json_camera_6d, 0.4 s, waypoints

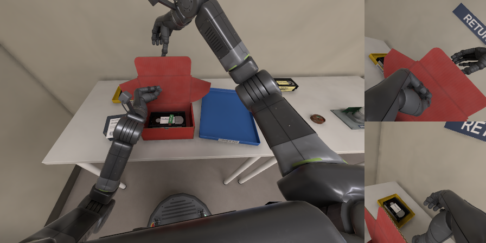R -93 -298 493, -34 52 78, -45 -82 36, 73, tips 15 3 125, 21 91 126, 4 90 126, -12 91 122, -27 89 109. L -102 -135 508, 69 -49 53, 72 54 -43, 0, tips 14 -39 123, 21 -48 125, 4 -50 125, -12 -51 122, -28 -53 110. Base. Head -9 49. Camera 550, 0 -63 -78
{"right": {"position": [-0.093, -0.298, 0.493], "rotation": [-0.828, 0.225, -0.514, -0.445, -0.821, 0.357], "gripper": 0.073, "thumb": [0.015, 0.003, 0.125], "index": [0.021, 0.091, 0.126], "middle": [0.004, 0.090, 0.126], "ring": [-0.012, 0.091, 0.122], "little": [-0.027, 0.089, 0.109]}, "left": {"position": [-0.102, -0.135, 0.508], "rotation": [0.074, -0.681, -0.729, 0.723, 0.540, -0.431], "gripper": 0.000, "thumb": [0.014, -0.039, 0.123], "index": [0.021, -0.048, 0.125], "middle": [0.004, -0.050, 0.125], "ring": [-0.012, -0.051, 0.122], "little": [-0.028, -0.053, 0.110]}, "base": [0.000, 0.000, 0.000], "head": [-0.154, 0.862]}

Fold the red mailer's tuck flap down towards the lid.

{"right": {"position": [-0.093, -0.272, 0.493], "rotation": [-0.827, 0.225, -0.514, -0.445, -0.822, 0.356], "gripper": 0.073, "thumb": [0.015, 0.003, 0.125], "index": [0.021, 0.091, 0.126], "middle": [0.004, 0.091, 0.126], "ring": [-0.012, 0.091, 0.122], "little": [-0.028, 0.092, 0.108]}, "left": {"position": [-0.074, -0.156, 0.520], "rotation": [0.073, -0.681, -0.729, 0.722, 0.540, -0.432], "gripper": 0.000, "thumb": [0.015, -0.043, 0.122], "index": [0.021, -0.050, 0.125], "middle": [0.004, -0.050, 0.124], "ring": [-0.012, -0.051, 0.122], "little": [-0.028, -0.054, 0.110]}, "base": [0.000, 0.000, 0.000], "head": [-0.153, 0.861]}
